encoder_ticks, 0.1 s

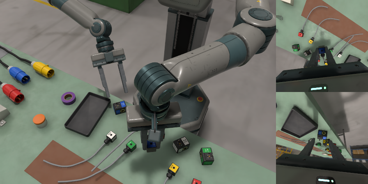R joints 86 42 -109 122 -144 41 -121, 610 -55 79, 48 52 -71, -73 68 0, 62. L joints 92 16 -88 47 90 -93 -116, 802 186 177, 0 0 -100, 56 -83 0, 27. Torso joints 740. Camera 1098 307 784, -57 -31 -76, -47 88 -1
3026,2522,803,3433,404,2515,670,62,3097,2236,1042,2581,3074,993,733,27,740

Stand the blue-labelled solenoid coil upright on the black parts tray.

2993,2497,798,3392,368,2500,682,62,3096,2236,1042,2581,3074,993,732,17,741
